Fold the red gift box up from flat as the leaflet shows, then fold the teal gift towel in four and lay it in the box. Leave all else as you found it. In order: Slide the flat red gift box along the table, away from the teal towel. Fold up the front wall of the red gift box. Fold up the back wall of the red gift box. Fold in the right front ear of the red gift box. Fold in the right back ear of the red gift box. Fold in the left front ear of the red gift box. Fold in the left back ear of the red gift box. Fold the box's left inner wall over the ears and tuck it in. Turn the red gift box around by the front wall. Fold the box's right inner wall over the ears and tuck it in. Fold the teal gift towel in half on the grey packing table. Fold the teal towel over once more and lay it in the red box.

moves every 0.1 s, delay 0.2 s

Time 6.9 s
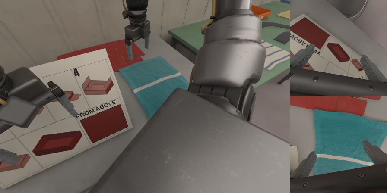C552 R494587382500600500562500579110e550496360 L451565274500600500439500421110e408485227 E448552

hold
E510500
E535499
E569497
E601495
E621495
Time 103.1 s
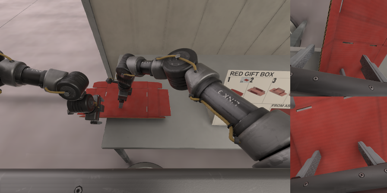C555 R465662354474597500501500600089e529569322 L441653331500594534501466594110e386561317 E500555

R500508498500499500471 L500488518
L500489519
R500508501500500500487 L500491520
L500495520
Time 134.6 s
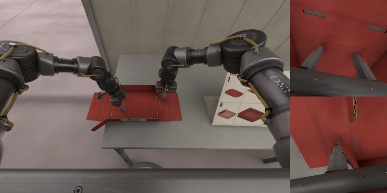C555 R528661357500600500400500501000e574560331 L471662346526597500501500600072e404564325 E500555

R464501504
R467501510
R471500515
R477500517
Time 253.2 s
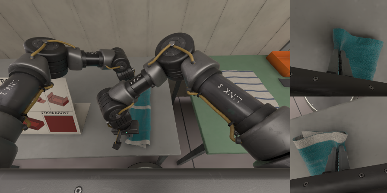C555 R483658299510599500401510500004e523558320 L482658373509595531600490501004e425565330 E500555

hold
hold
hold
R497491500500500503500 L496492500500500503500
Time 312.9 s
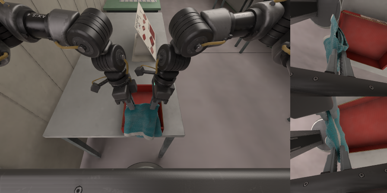C555 R508611313477596483500517599008e585534328 L489611313523596483500517599008e412535327 E500555

hold
hold
hold
hold
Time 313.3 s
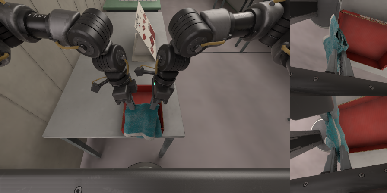C555 R508611313477596483500517598008e585534328 L489611313523596483500517599008e412535327 E500555

R500504506497500500500 L499504506501501500500
R501507510494500500500 L499507510503501500500
R501510513491500500500 L499510513504500500500
R501511515491500500500 L500510515505500500500
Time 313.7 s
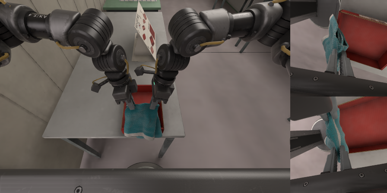C555 R508612314477595480500521598008e585536328 L489613314523596484500516599008e413536327 E500555

R501512515491500500500 L499511515505500500500
R501511514491501500500 L499511514505500500500
R501510514491501500500 L499510513505500500500
R501510514491500499500 L499510514505500501500
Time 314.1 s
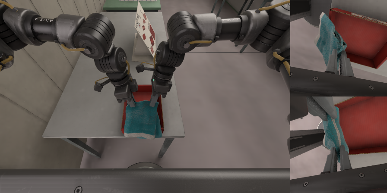C555 R508617320477592469500532595008e584541328 L489617320523597490500510599008e413538327 E500555

R501511514491500499500 L499510515505500501500
R501511514491500499500 L498511515505500501500
R501511514491500500500 L498510514505500500500
R501510514492500500500 L499510513505500500500
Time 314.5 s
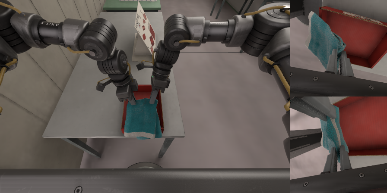C555 R508621325477588458500543590008e580544329 L488621325522597496500505600008e414540328 E500555

R501506509 L499506509
R502503505498500499500
R502500501
hold
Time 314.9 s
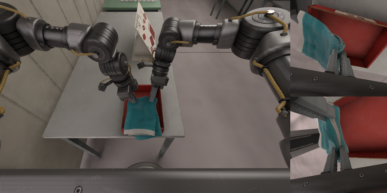C555 R508623328477584451500550587008e576546330 L489623329523597499500501600008e414542328 E500555

hold
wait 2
R501493493502500500500 L499493492499500501500
R501485486503500500500 L499485485
R501480480504500500500 L499480480498501500500
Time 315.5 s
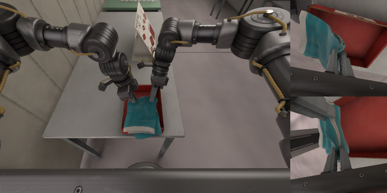C555 R508623328477584451500550587008e576546330 L489623329523597499500501600008e414542328 E500555

R502479479504500499500 L499479479498501500500
R501479479504500499500 L498480479497500500500
R501480481504500499500 L498480480497500501500e500481497
R501483481504500500500 L499483481497500501500
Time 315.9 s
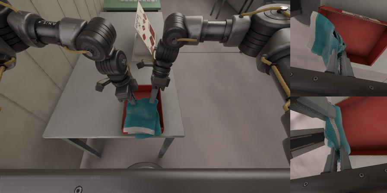C555 R508617322477586455500546589008e580543330 L488617323523597497501503600008e413538327 E500555

R502486481505500500500e510489497 L500486481497500501500
R503488480504500500500e509490497 L500489480497500500500
R502489481504500500500 L500489480497500500500
R501489481504500500500 L499489480497500500500
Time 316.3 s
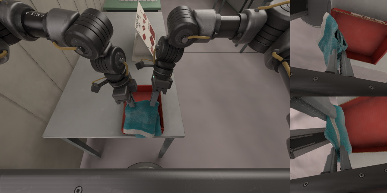C555 R508611315477589460500541591008e584540328 L489611315523597494500506600008e413533326 E500555

R502490482505500500500 L500490481497500501500
R507492486 L504492485
R511496490 L508496490
R514498494 L511498493
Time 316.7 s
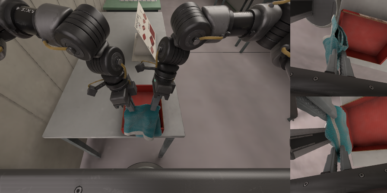C555 R509607307477591466500535594008e587536327 L489607307523597491500510600008e415529326 E500555

R514499495 L512499495
R514499495500500499500 L512499494
R513499495 L510498494
R509499496 L507499496
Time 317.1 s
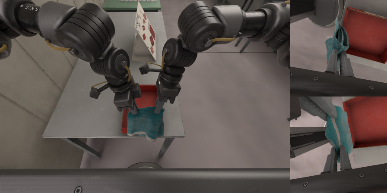C555 R513606305477591467500534594008e592536326 L493606305523597490500510599008e420529327 E500555

L502499498
hold
hold
hold
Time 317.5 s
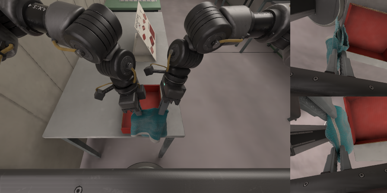C555 R516606304477591467500534594008e594536326 L496606304523597490500510600008e422528327 E500555

hold
hold
hold
L499500500
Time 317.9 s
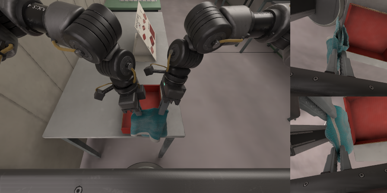C555 R516606304477591467500534594008e594536325 L496606304523597490500510599008e422528327 E500555

hold
R500498500501500499500 L498498499
R497492500505500500500 L494492499501500500500
R492485500509500500500 L490485499502500500500
R489480499512500500500 L487481499503500500500
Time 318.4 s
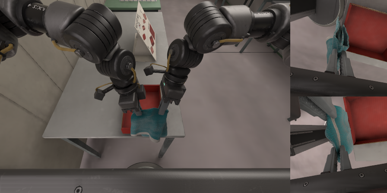C555 R515605304477592468500533594008e593535325 L495605304523597491500510600008e421528327 E500555

R488480499512500499500 L485481499504501501500
R486484499512500499500 L484485499504501501500
R485489499511500500500 L482489500503500501500
R484492499510500500500 L482492500502500500500
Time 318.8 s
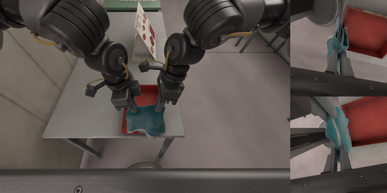C555 R511598304477596482500518598008e588527325 L491598304523597495501505600008e417522324 E500555

R483493499510500500500 L481492500502500500500
R483493499510500499500 L481492498503500501500
R484493499509500500500 L482493498503500501500
R490495499506500500500e483485496 L488495498
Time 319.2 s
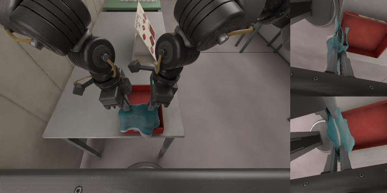C555 R504595303477597494500506600008e578521325 L484595303523597498501502600008e410519321 E500555

Re493491497
hold
L500500501
hold
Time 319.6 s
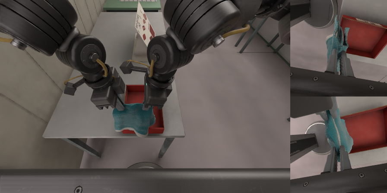C555 R501594303477597499500501600008e574518324 L481594303523597499501501600008e408518320 E500555

hold
hold
hold
hold
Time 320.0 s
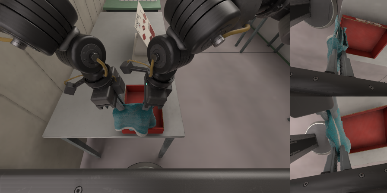C555 R501594303477597499500501600008e574518324 L481594303523597499501501600008e408518320 E500555

hold
hold
hold
hold
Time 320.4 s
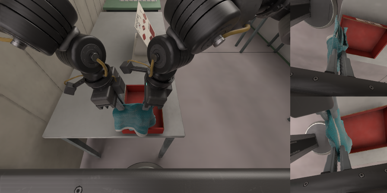C555 R501594303477597499500501600008e574518324 L481594303523597499501501600008e407518320 E500555

hold
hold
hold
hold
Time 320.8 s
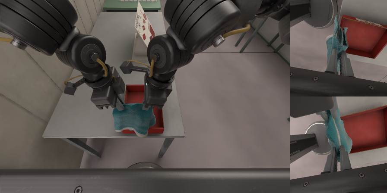C555 R501594303477597499500501600008e574518324 L481594303523597499501501600008e407518320 E500555

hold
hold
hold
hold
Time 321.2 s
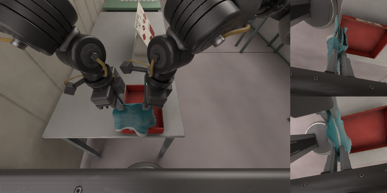C555 R501594303477597499500501600008e574518324 L481594303523597499501501600008e407518320 E500555

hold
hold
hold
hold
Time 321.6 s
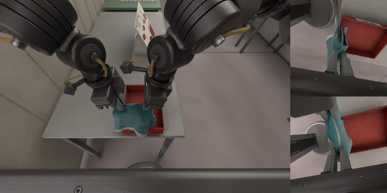C555 R501594303477597499500501600008e574518324 L481594303523597499501501600008e407518320 E500555

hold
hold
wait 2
R499498508501500499500 L497498508e495497497
R497497516e501494498 L495497516
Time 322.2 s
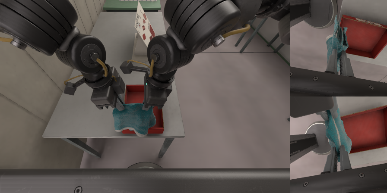C555 R501594303477597499500501600008e574518324 L481594303523597499501501600008e407518320 E500555

R496497522e502490496 L493497522
R495499522e502492497 L493499522
R497507515499500500500e500501500 L495508515500500500500
R498517507 L496517507499500500500
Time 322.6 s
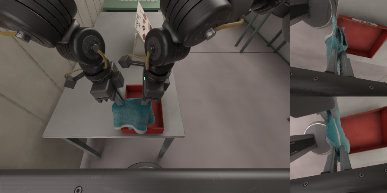C555 R500593309477597500500500600008e574516324 L480593309523597499501501600008e405518319 E500555

R499523502498500500500 L497523501498500500500
R498523499498500500500 L496523499497500501500
R499516493497500500500 L497516493496500501500
R500508486496500500500 L498508486496500501500
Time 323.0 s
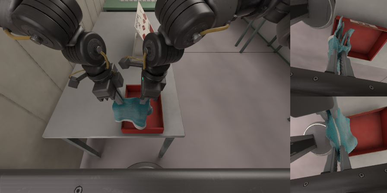C555 R499600312477597497500503600008e573521325 L479601312523597496501503600008e403525321 E500555

R501502481495500499500 L499502480495500500500
R502501479495500499500 L500500479495500500500
R501501479495500499500 L499500479494500500500
R501502481495500500500 L499502481495500501500
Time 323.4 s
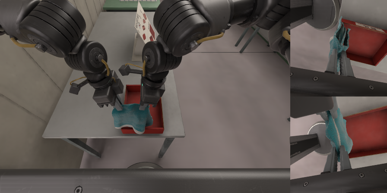C555 R498603307477597492500508600008e573523326 L478603307523597492501508600008e403527322 E500555

R501505487496500500500 L499506487496500501500
R502510494 L499510494
R501513498 L499513498
R501515500 L499515500
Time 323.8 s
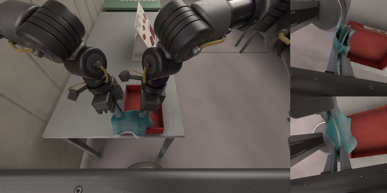C555 R498605301477596487500514599008e572526327 L478605301522597487500514599008e403529323 E500555

R501515500 L498515500
R501514500 L499514500
R501509499 L499509499
hold
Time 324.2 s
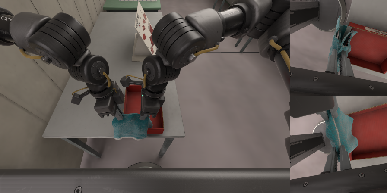C555 R499610301477596486500514599008e572530328 L478609301522596486501514599008e404533323 E500555

hold
R501500500
hold
hold
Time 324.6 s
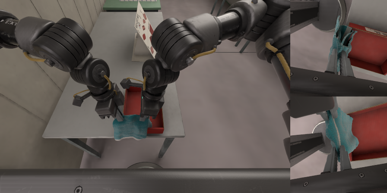C555 R498611301477596487500514599008e571531329 L478611301522597486500514599008e404535324 E500555

L499500500
hold
hold
hold
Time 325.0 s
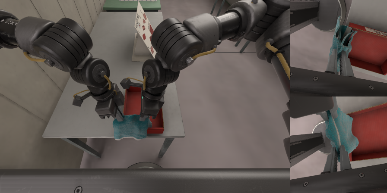C555 R498611301477596487500514599008e571532328 L478611301522596486500514599008e404535324 E500555

hold
hold
hold
hold
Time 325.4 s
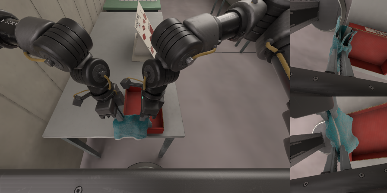C555 R498611301477596487500514599008e571532328 L478611301522597486500514599008e404535324 E500555

R501493500 L499492501500500500500
R501486501501500500500 L499485502501500500500
R501480502502500500500 L499479502e497478494
R501480502 L499479501502500500500
R501480502502500499500 L499478501
R501482502e501481494 L499480502502500500500
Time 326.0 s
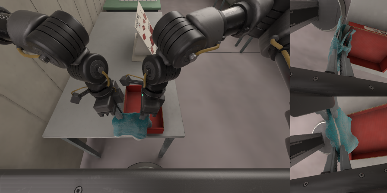C555 R498606301477597488500512599008e572527327 L478606301523597488500513599008e403529322 E500555

R501488502 L499486501501500501500
L499494500
hold
hold
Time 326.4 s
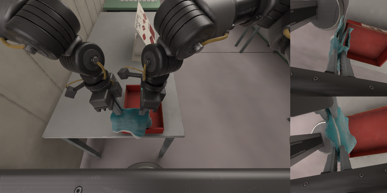C555 R498601302477597490500511599008e572522326 L478600302523597490500510599008e403524321 E500555

hold
hold
hold
hold
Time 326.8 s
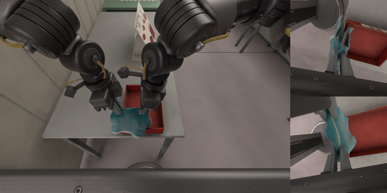C555 R498600302477597489500511599008e572522326 L478600302523597490500510599008e403524321 E500555

hold
hold
hold
hold
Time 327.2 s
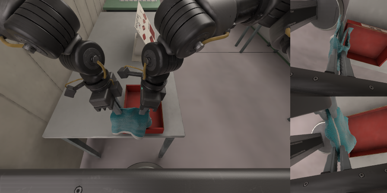C555 R498600302477597489500511599008e572522326 L478600302523597490500510599008e403524321 E500555

hold
hold
hold
hold
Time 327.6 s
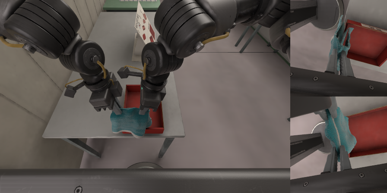C555 R498600302477597489500511599008e572522326 L478600302523597490500510599008e403524321 E500555

hold
R501500497 L499500498499500500500
R501501495498500500500 L499500495498500500500
R501501494 L499501494497500500500
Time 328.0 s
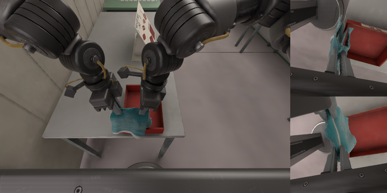C555 R498600302477597489500511599008e572522326 L478600302523597490500510599008e403524321 E500555

R501502494497500500500 L499502494497500501500
R502506496 L499506496
R502511497 L499511497
R501514499 L499515499
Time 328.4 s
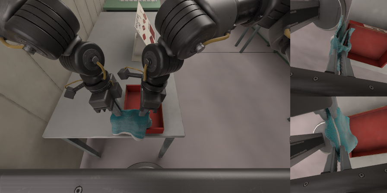C555 R498601300477596487500514599008e573523326 L478600300523597487500514599008e403525321 E500555

R501515500 L499516500
R501514502 L498515502
R501513504 L499515503
R501513504 L499514505
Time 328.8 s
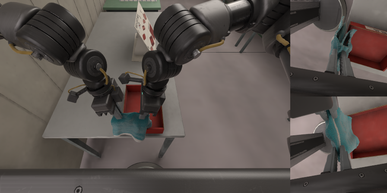C555 R498605300477596486500514599008e572527327 L478605300522597487500514599008e404529323 E500555

R501513504 L499513505
R501508503 L499509503
R501504502
L499501500
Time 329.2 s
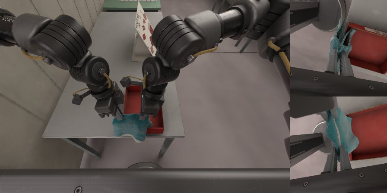C555 R498610301477596486500514599008e572531328 L478610301522597486500514599008e404534324 E500555

hold
hold
hold
hold
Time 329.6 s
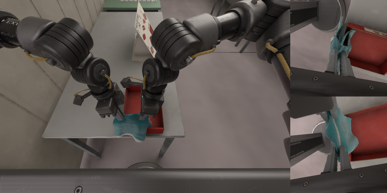C555 R498612302477596486500514599008e572532329 L478612302522597487500514599008e404535324 E500555

hold
hold
hold
hold
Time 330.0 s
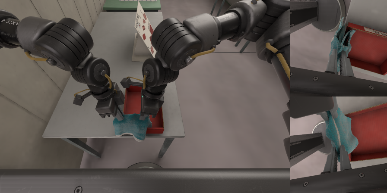C555 R498612302477596486500514599008e572532329 L478612302522597487500514599008e404535324 E500555

hold
R501504504499500499500 L499504504
R501509508498500499500 L499508508
R501512512497500500500 L499511512
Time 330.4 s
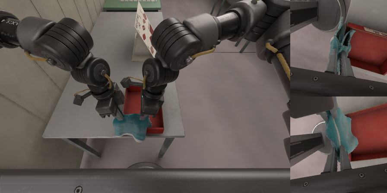C555 R498612302477596486500514599008e572532329 L478612302522597487500514599008e404535324 E500555

R501512513497500500500 L499511513
R502511514497500500500 L500510514
R502510515 L500509515500500500500
R502509516498500500500 L500508516
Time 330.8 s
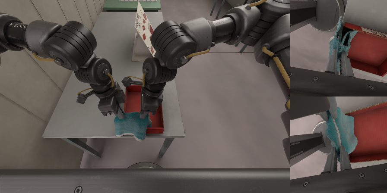C555 R498616306477596483500517598008e573537329 L478616306522597486500514599008e404539324 E500555

R503508516497500500500 L501508516
R506507514497500499500 L504506513
R510505511498500499500e510500500 L508505511
R512503508498500500500e509499498 L510503508
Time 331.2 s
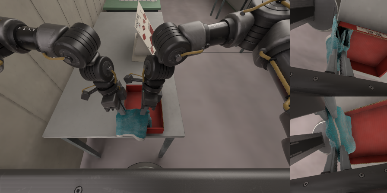C555 R499619312477595480500521598008e575540330 L479619312523596486500514599008e404542325 E500555

R513502508498500500500 L511503508
R513503508498500500500 L511503508
R512503508498500500500 L510503508
R512503508498501499500 L510503508
